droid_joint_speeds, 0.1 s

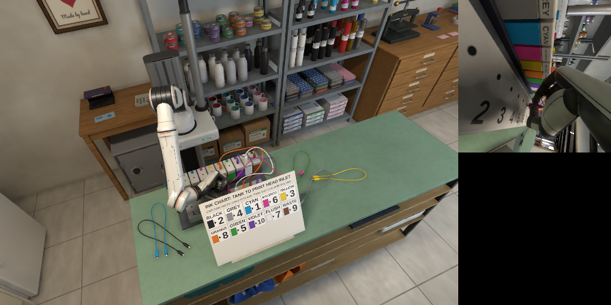R joints 13 48 92 11 110 112, 568 106 932, 26 77 -59, -93 36 5, 0, tips 24 53 155, 26 80 158, 9 64 88, -14 62 79, -32 60 72. Torso joints 584. Base. Camera 1258 -79 1960, -66 19 -73, 35 93 -7

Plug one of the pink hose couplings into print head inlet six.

[0.00, -0.07, 0.03, -0.02, 0.05, 0.01, 1.00, 0.000, 0.000, 0.000, 0.000, 0.000, 0.000, 0.000, 0.000, 0.000, 0.000, 0.000, 0.000, 0.000, 0.000, 0.000, 0.000, 0.000, 0.000, 0.00]
